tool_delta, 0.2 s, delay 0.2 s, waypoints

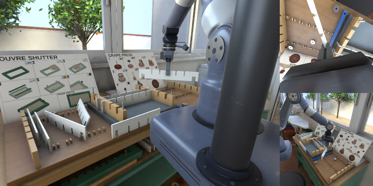R 155 143 849, 0 100 0, -22 0 -98, 5. Base. Camera 317, 0 29 96, 100 -2 0

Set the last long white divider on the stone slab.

R428628500500501434495 B500500500
